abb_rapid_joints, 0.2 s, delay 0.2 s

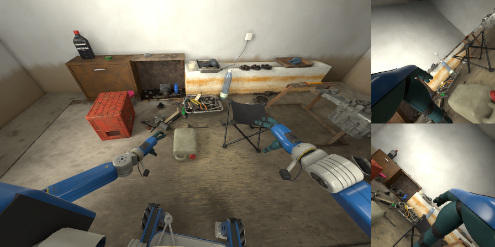R joints -7 57 -2 136 30 -37 30, 515 -240 455, 58 21 -79, 74 27 61, 96, tips 15 -12 123, 21 106 124, 4 106 125. L joints 2 58 -37 113 -37 -20 88, 535 220 274, 58 -21 -79, -74 27 -61, 96, tips 15 12 123, 21 -106 124, 4 -106 125. Torso joints 63. Base. Head 9 44. Camera 132 13 857, 71 11 -70, 15 -99 0
T_ROB_R: MoveAbsJ [-6.6,57.0,-1.8,135.8,30.2,-36.6,29.8], vmax, fine, tool0;
T_ROB_R: g_MoveTo 96.0;
T_ROB_R: Set_thumb [15.1,-12.0,123.1];
T_ROB_R: Set_index [21.2,105.6,124.3];
T_ROB_R: Set_middle [4.0,106.3,125.3];
T_ROB_L: MoveAbsJ [1.9,57.9,-36.6,113.3,-36.6,-20.0,87.6], vmax, fine, tool0;
T_ROB_L: g_MoveTo 96.0;
T_ROB_L: Set_thumb [15.2,11.9,123.1];
T_ROB_L: Set_index [21.2,-105.7,124.2];
T_ROB_L: Set_middle [4.1,-106.2,125.3];
Set_torso [63.3];
Set_base [0.0,0.0,0.0];
Set_head [8.9,44.2];

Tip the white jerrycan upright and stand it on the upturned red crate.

T_ROB_R: MoveAbsJ [-6.5,57.1,-1.8,135.8,30.2,-36.7,29.9], vmax, fine, tool0;
T_ROB_R: Set_thumb [15.0,-12.0,123.1];
T_ROB_L: MoveAbsJ [12.8,64.5,-52.4,113.6,-46.8,-30.2,106.1], vmax, fine, tool0;
T_ROB_L: g_MoveTo 91.6;
T_ROB_L: Set_thumb [15.2,3.0,124.1];
T_ROB_L: Set_index [21.2,-96.7,125.2];
T_ROB_L: Set_middle [4.1,-97.2,125.3];
